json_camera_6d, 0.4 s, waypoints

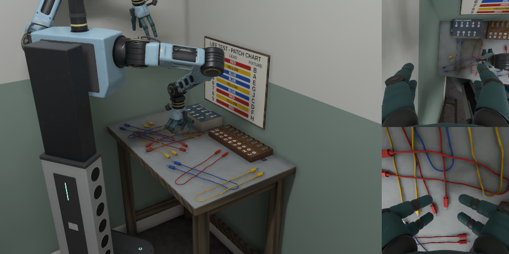R -51 32 1786, 4 92 40, 73 -30 61, 40, tips 19 -27 112, 19 29 114, -19 29 114, -19 -29 114. L -215 -446 1765, 11 75 66, 59 48 -64, 112, tips 19 66 131, 19 -66 131, -19 -66 131, -19 66 131. Base. Camera 853, -2 -90 -43
{"right": {"position": [-0.051, 0.032, 1.786], "rotation": [-0.683, -0.263, 0.681, 0.729, -0.300, 0.615], "gripper": 0.040, "thumb": [0.019, -0.027, 0.112], "index": [0.019, 0.029, 0.114], "middle": [-0.019, 0.029, 0.114], "ring": [-0.019, -0.029, 0.114]}, "left": {"position": [-0.215, -0.446, 1.765], "rotation": [0.798, -0.459, 0.392, 0.594, 0.483, -0.644], "gripper": 0.112, "thumb": [0.019, 0.066, 0.131], "index": [0.019, -0.066, 0.131], "middle": [-0.019, -0.066, 0.131], "ring": [-0.019, 0.066, 0.131]}, "base": [0.000, 0.000, 0.000]}

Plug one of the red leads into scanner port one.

{"right": {"position": [-0.049, 0.039, 1.790], "rotation": [-0.683, -0.264, 0.681, 0.729, -0.302, 0.614], "gripper": 0.033, "thumb": [0.019, -0.023, 0.109], "index": [0.019, 0.026, 0.111], "middle": [-0.019, 0.025, 0.110], "ring": [-0.019, -0.025, 0.110]}, "left": {"position": [-0.215, -0.446, 1.765], "rotation": [0.798, -0.459, 0.392, 0.594, 0.483, -0.644], "gripper": 0.112, "thumb": [0.019, 0.066, 0.131], "index": [0.019, -0.066, 0.131], "middle": [-0.019, -0.066, 0.131], "ring": [-0.019, 0.066, 0.131]}, "base": [0.000, 0.000, 0.001]}
